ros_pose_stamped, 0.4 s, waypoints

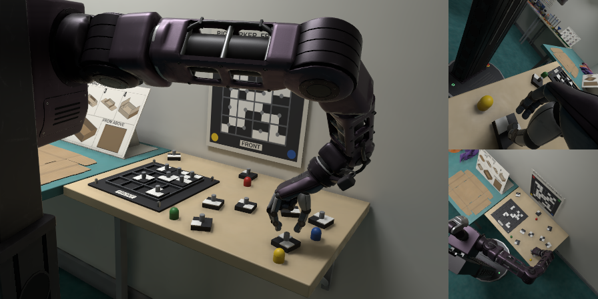R 225 -449 49, 0 1 -100, -1 100 1, 24, tips 13 21 105, 19 58 106, 5 57 105, -8 34 55, -18 33 50. Base. Camera -483 -465 404, 94 21 -28, 23 -97 6
pose: {position: {x: 0.2247, y: -0.4485, z: 0.0486}, orientation: {x: -0.003, y: 1.000, z: 0.003, w: 0.001}}
gripper: {position: 0.0236}
thumb: {thumb_x: 0.0128, thumb_y: 0.0213, thumb_z: 0.1049}
index: {index_x: 0.0194, index_y: 0.0575, index_z: 0.1059}
middle: {middle_x: 0.0054, middle_y: 0.0573, middle_z: 0.1053}
ring: {ring_x: -0.0084, ring_y: 0.0337, ring_z: 0.0553}
little: {little_x: -0.0181, little_y: 0.0327, little_z: 0.0499}
base: {forward: 0.0000, left: 0.0000, turn_left: 0.000}

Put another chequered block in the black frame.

pose: {position: {x: 0.2283, y: -0.4481, z: 0.0405}, orientation: {x: -0.012, y: 1.000, z: 0.000, w: 0.001}}
gripper: {position: 0.0208}
thumb: {thumb_x: 0.0128, thumb_y: 0.0233, thumb_z: 0.1049}
index: {index_x: 0.0194, index_y: 0.0555, index_z: 0.1059}
middle: {middle_x: 0.0054, middle_y: 0.0563, middle_z: 0.1053}
ring: {ring_x: -0.0084, ring_y: 0.0336, ring_z: 0.0554}
little: {little_x: -0.0182, little_y: 0.0324, little_z: 0.0498}
base: {forward: 0.0001, left: -0.0001, turn_left: 0.000}
